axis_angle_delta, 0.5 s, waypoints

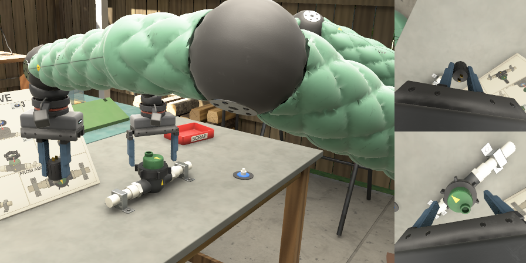R 778 299 96, -1 0 -100, 47 88 -1, 106. L 750 615 167, 0 0 -100, 85 52 0, 30. Camera 37 1082 511, 58 -76 -30, -79 -61 3

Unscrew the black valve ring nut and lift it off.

right position: 0.0 0.0 -2.6; rotation: 0.78 -0.63 0.04 0.1
left position: 0.0 0.0 0.0; gripper: 1.6
